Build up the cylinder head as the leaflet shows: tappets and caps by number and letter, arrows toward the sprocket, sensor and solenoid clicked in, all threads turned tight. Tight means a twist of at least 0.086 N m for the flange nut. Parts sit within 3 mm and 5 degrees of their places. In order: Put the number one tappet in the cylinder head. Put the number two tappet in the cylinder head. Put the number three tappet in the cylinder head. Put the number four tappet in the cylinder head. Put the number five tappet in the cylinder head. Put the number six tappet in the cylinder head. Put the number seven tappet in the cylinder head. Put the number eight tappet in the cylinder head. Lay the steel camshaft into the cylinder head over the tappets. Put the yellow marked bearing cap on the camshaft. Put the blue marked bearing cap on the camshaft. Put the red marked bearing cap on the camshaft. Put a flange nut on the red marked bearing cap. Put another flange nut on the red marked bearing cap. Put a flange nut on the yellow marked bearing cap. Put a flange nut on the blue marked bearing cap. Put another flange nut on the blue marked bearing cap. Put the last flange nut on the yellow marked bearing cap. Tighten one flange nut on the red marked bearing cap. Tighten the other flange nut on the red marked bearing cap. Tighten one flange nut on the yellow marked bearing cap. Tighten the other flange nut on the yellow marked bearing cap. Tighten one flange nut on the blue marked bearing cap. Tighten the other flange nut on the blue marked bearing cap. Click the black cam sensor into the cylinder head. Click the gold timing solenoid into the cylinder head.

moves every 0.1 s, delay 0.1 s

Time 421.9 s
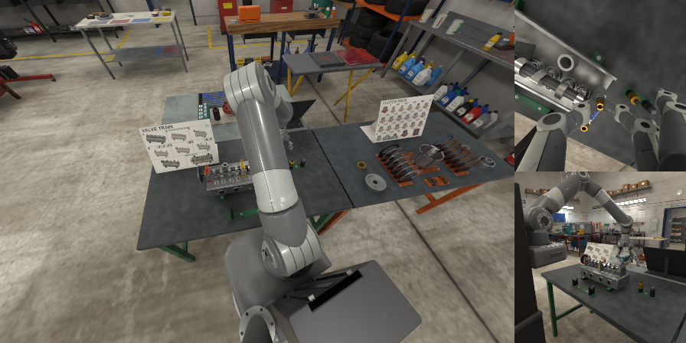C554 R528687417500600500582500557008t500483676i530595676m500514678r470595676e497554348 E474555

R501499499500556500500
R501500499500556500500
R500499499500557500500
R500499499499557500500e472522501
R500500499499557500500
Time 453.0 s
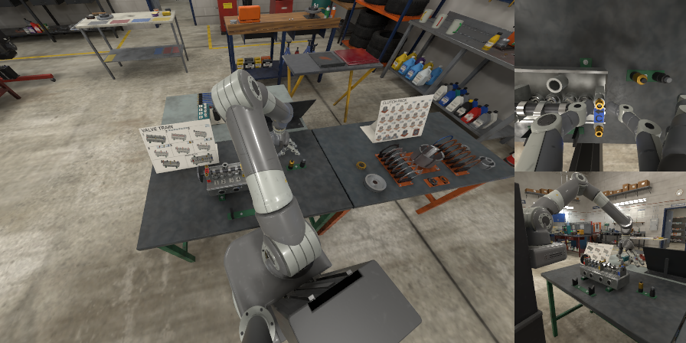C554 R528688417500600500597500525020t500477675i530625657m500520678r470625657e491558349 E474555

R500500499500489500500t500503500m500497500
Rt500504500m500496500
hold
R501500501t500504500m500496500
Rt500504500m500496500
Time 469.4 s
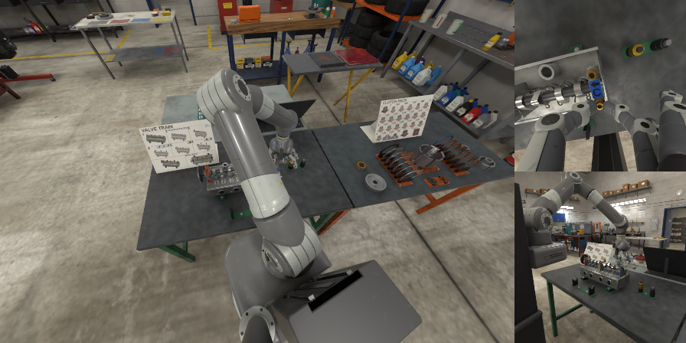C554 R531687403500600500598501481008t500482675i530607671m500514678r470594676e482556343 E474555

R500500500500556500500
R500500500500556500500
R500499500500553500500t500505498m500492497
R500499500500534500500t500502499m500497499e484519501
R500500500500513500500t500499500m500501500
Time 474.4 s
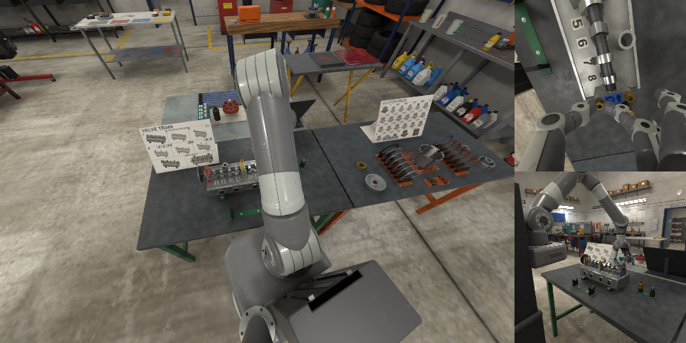C554 R531687404500600500520500598008t500482675i530599674m500514678r470595676e503545342 E474555

R500500499500557500500
R500500499500557500500
R500500499500557500500
R500500499500556500500
R500500499500556500500e470520501
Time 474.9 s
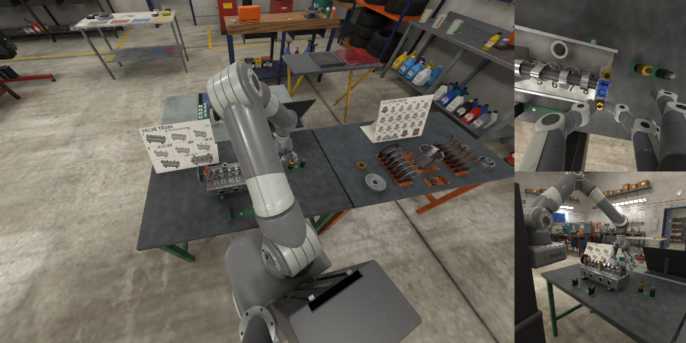C554 R531687404500600500597500525008t500482676i530595676m500514678r470595676e488552343 E474555

R500500499500557500500
R500500499500557499500
R500500500500557500500
R500500500500557500500
R500500500500553500500t500505498m500492497
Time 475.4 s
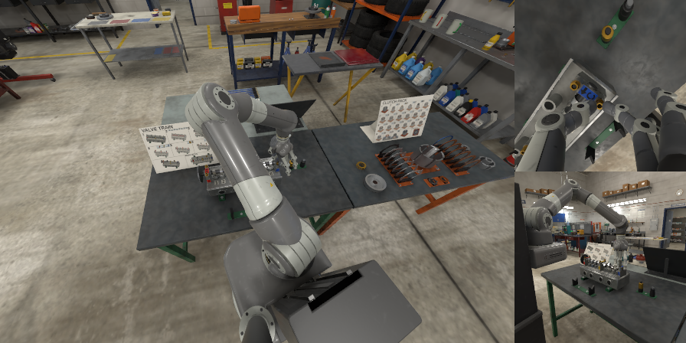C554 R531687403500600500566500425008t500482676i530594676m500513678r470595676e473565344 E474555

R500500500500534500500t500502499m500497499
R500500500500513500500t500499500m500501500
Rt500498500m500502500
R500500500500500500500t500496500m500503500
hold
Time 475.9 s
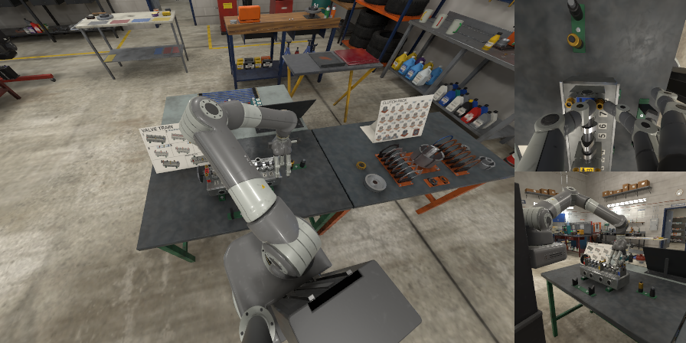C554 R531687403500600500518500402011t500481676i530594676m500515678r470595676e466572344 E474555

Rt500498500
R500500500500496500500i500514493m500503500r500514493
R500500500500475500500i500520489r500519489
R501499500500453500500i500520488r500519489
R501498500500444500500i500516489r500515489
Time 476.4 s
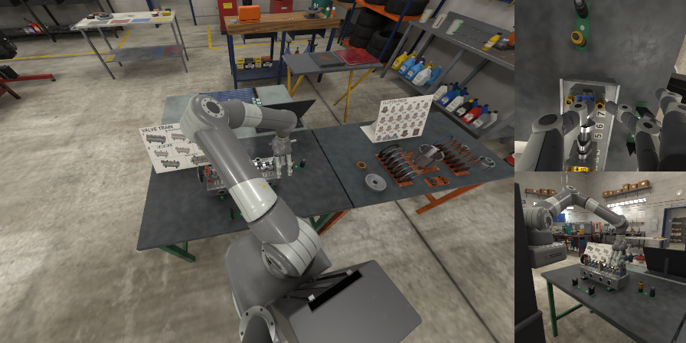C554 R531687403500600500534500406018t500478676i530605671m500519678r470605671e469569344 E474555

R500499500500442500500i500512491r500512491
R500499500500442500500r500506495e524478499
R500499500500443500500i500504496
R500500500500443500500r500505496
R500500500500442500500i500501499
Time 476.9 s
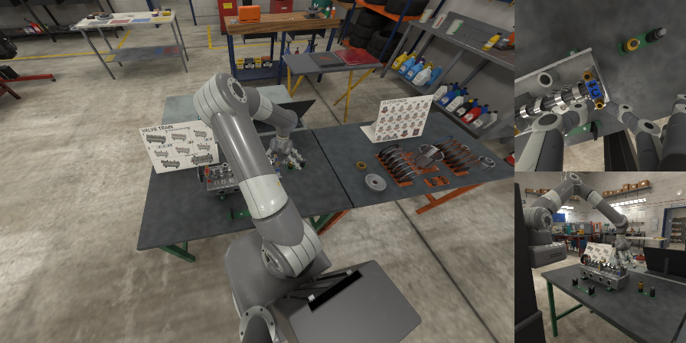C554 R531687404500600500599500488019t500478676i530624658m500520678r470622660e483556343 E474555

R500499501500442500500i500505496
R500499501500443500500i500505496
R500500500500443500500i500503497
R499500499500443500500
R499500500500443500500
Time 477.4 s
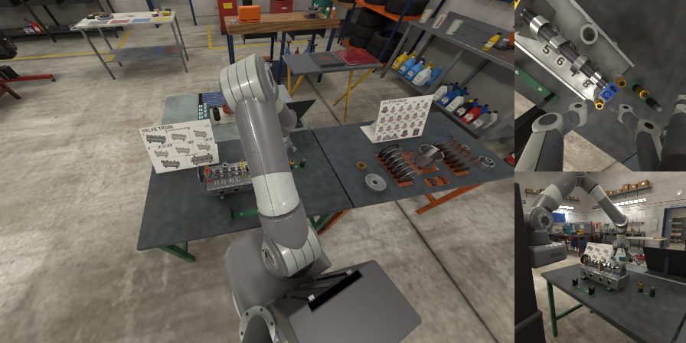C554 R531687404500600500553500585019t500478676i530625657m500520678r470623659e498547343 E474555

R500500500500443500500i500503497e522494498
R500500500500444500500
R500500499500444500500
R500499500500443500500
R500499500500443500500
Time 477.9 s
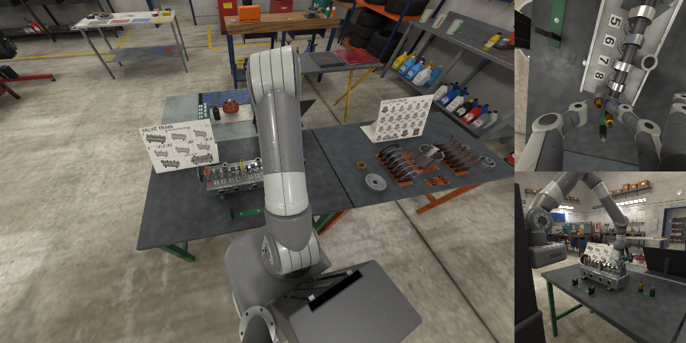C554 R531687404500600500448500585019t500478676i530622659m500520678r470623659e512543341 E474555

R500500500500443500500
R500500499500443500500t500504500i500502498m500496500
R500500499500443500500t500505500m500495500
R500501499500443500500m500495500e517499500
R500501500500443500500t500502500i500503497m500495500
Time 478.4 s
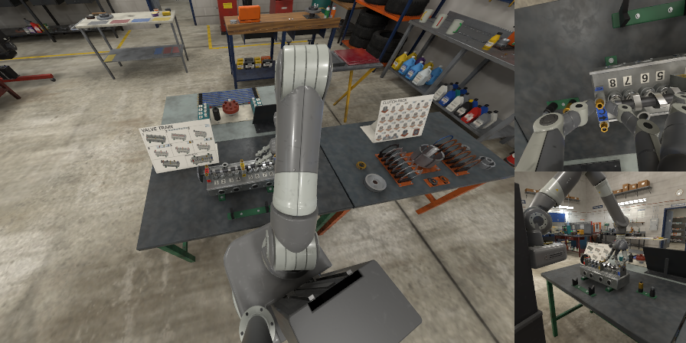C554 R531686404500600500400500490014t500480676i530622660m500517678r470623659e524541341 E474555

R500501500500447500500m500497499
R500501500500466500500t500505498i500501499m500494497r500499500
R500501500500491500500t500508497i500497502m500490495r500495504
R499500500500522500500i500494505r500492506
R499500500500547500500t500508497i500493505m500489496r500493505
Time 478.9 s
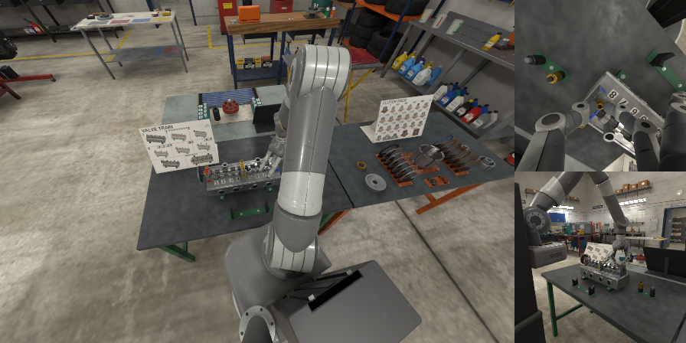C554 R531687403500600500433500426009t500482676i530619662m500514677r470619662e531542341 E474555

R500500500500556500500i500495504r500495503
R500500500500557500500i500495503r500499501
R500500501500558500500i500494504m500490496r500501499
R500499501500558500500e475502501
R500499500500558500500i500495503
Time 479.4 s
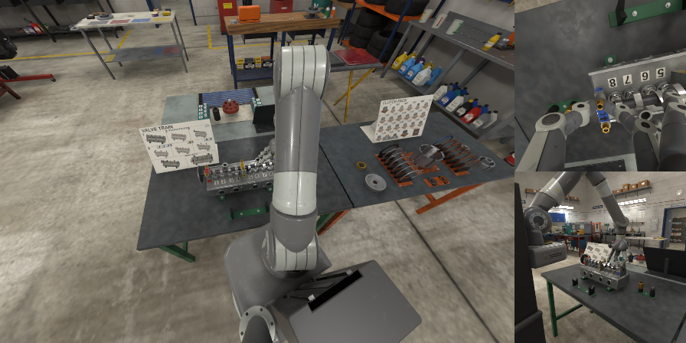C554 R531687404500600500402500518008t500483675i530609670m500514677r470606671e521542341 E474555

R500500500500557500500
R500500501500557500500
R500500500500557500500i500497501r500505497
R500500500500557500500
R501500500500557500500i500497502e473508502
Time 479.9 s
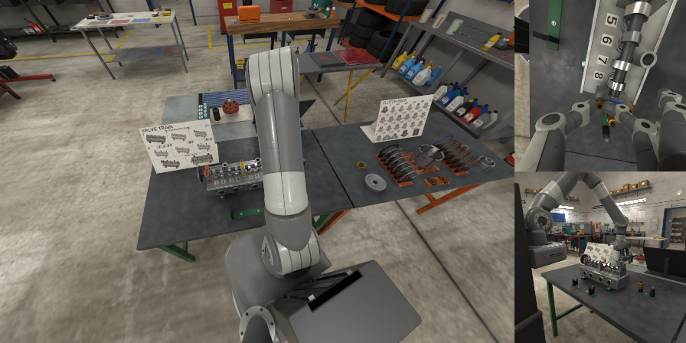C554 R531687404500600500474500596008t500483675i530603673m500514677r470603673e509544342 E474555

R501499500500558500500i500495502
R501500500500558500500
R501500500500557500500i500498501
R501500500500557500500i500497501
R501500499500557500500
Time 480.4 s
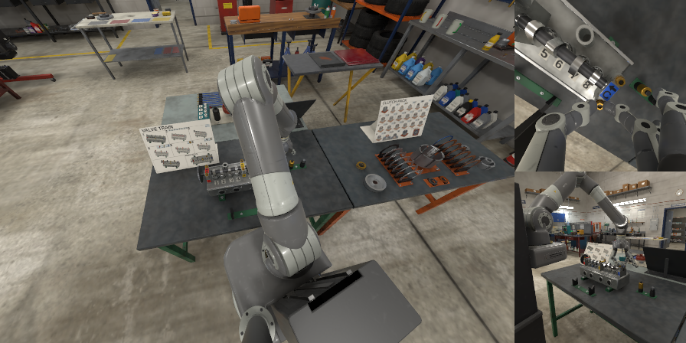C554 R531687404500600500575500566008t500483675i530597675m500514677r470608671e494549343 E474555

R500499499500557500500
R500500499500557500500e469521501
R500500499500557500500
R500499499500557499500
R500500499500557500500
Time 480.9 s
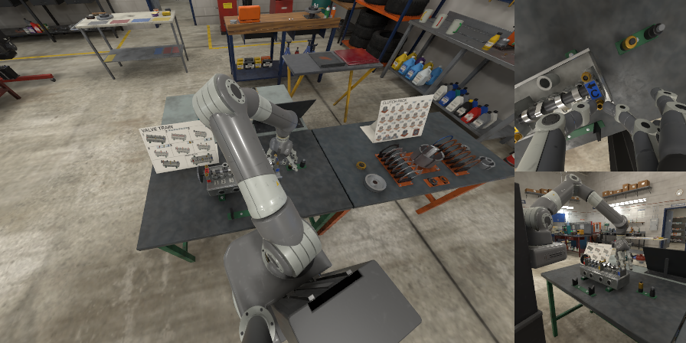C554 R531687403500600500592501461008t500483675i530594676m500514677r470608670e479560344 E474555

R500500499500558500500
R500500500500554500500t500505498m500492497
R500500500500534500500t500502499m500498499
R500499499500513500500t500499500m500501500
Rt500498500m500502500
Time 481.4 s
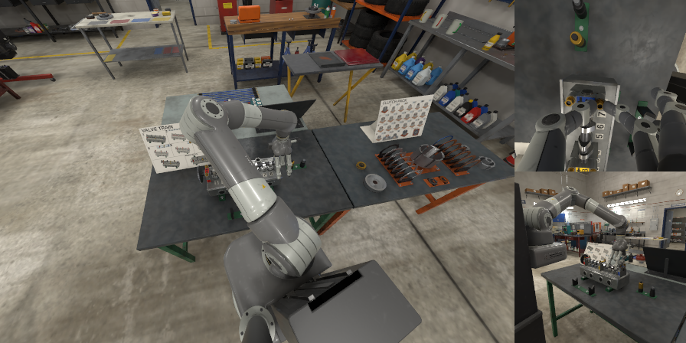C554 R531687403500600501520500402009t500482676i530594676m500515678r470608670e467572344 E474555

R500500500t500497500m500503500
Rt500497500
hold
R500500500500496500500i500514492m500502500r500508494
R500500500500476500500i500520489m500502500r500507495
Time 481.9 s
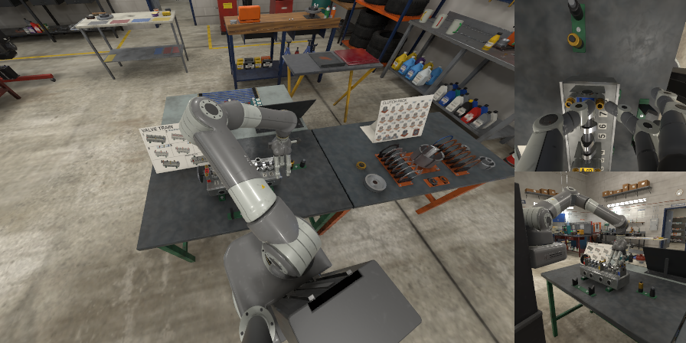C554 R531687403500600500518500402016t500479676i530594676m500518678r470608670e466572344 E474555

R501499500500454500500i500520488r500513490
R502498500500445500500i500514491
R501499500500443500500i500512491r500509493
R499499500500443500500r500505495e524478498
R499499501500443500500i500505495r500504496
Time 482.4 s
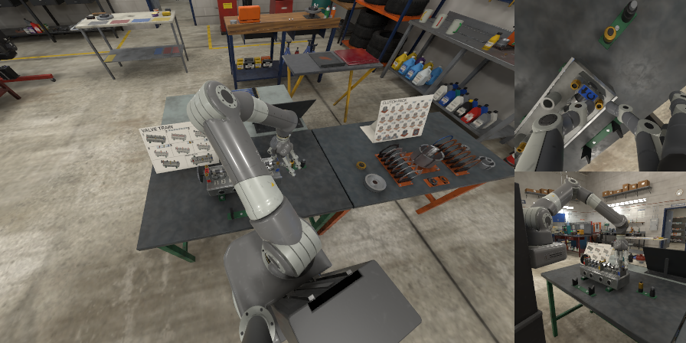C554 R531687403500600500584500445018t500478676i530619662m500520678r470620661e477561344 E474555

R500500501500444500500i500502498r500505496
R501500500500444500500r500505496
R500499500500443500500r500505496
R499499500500444500500r500501499
R499500500500444500500
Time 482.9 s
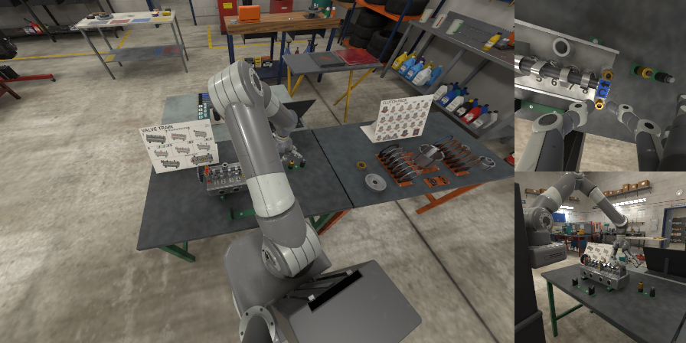C554 R531687404500600500586500551018t500478676i530624657m500520678r470624657e492550343 E474555

R500500500500444500500
R500500500500444500500e522492499
R500499500500444500500
R499500499500444500500
R500500500500444500500
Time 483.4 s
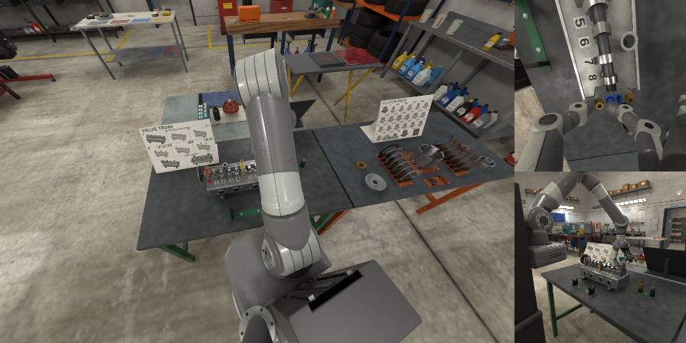C554 R531687404500600500494500600018t500478676i530624657m500520678r470624657e506545342 E474555

R500500500500444500500
R500499500500443500500
R500500499500443500500
R500500499500444500500t500504500m500497500
R500500500500444500500t500505500m500496500e517499499
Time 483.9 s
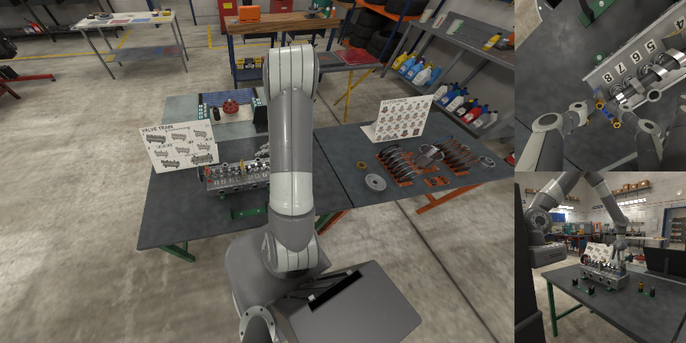C554 R531687404500600500408500539018t500478676i530624657m500520678r470624657e519542341 E474555

R500500500500444500500m500496500
R500501499500444500500t500502500m500496500
R500501499500448500500t500499500m500495500
R500501500500467500500t500503499m500497499r500499501
R500501500500491500500t500506498i500495505m500494497r500496503
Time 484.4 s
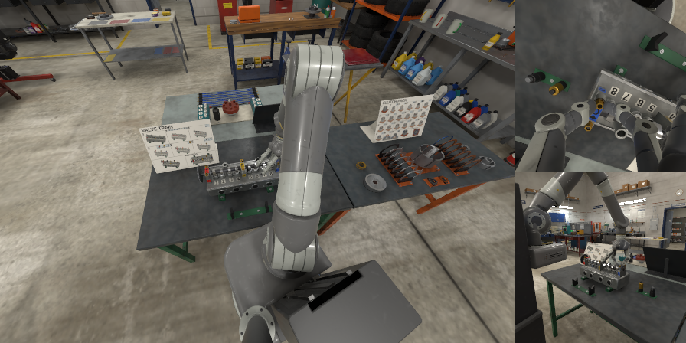C554 R531687403500600500422500438011t500481676i530624657m500515678r470624657e530541341 E474555

R500500500500521500500t500509496i500493506m500490495r500493506
R500500500500546500500t500508497i500493506r500493506
R499500500500556500500t500508497i500492506m500490496r500492506
R499500500500557500500i500492506r500492506
R500500501500557500500i500492506r500492506e476501502
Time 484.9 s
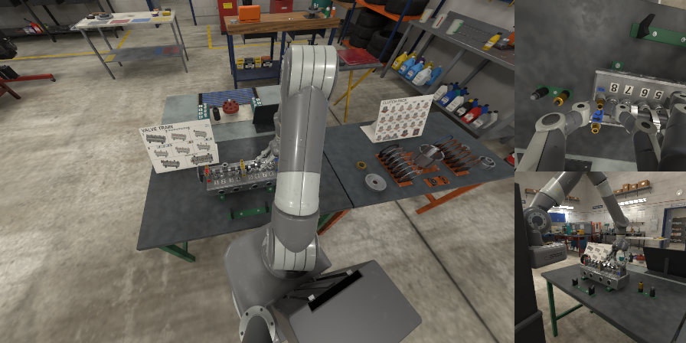C554 R531687403500600500402500480008t500483675i530617664m500514677r470617664e525542341 E474555

R500500501500557500500i500492505r500492505
R500499501500557500500i500492505r500492505
R500500500500557500500
R500500500500556500500i500493504r500494503
R500499501500556500500e475506501
